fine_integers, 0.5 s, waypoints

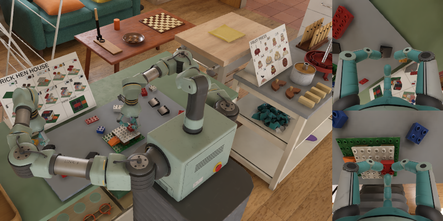R 430 -49 903, 3 1 -100, -53 -85 -2, 23, tips 0 -20 132, 17 9 132, -17 10 132. L 563 341 951, 0 0 -100, 29 96 0, 32, tips 0 24 132, 21 -12 132, -21 -12 133. Base. Camera -456 632 1965, 53 -54 -65, -68 -73 6
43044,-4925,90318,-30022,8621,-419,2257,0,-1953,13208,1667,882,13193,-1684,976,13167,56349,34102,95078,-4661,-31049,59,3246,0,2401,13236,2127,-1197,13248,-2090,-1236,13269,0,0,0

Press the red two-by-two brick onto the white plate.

43035,-5147,91607,-29991,8828,-393,3003,0,-2368,13186,1969,1075,13201,-1994,1166,13178,62410,34049,93853,-4665,-31070,-18,3237,0,2468,13231,2120,-1183,13253,-2131,-1279,13263,-8,-9,1
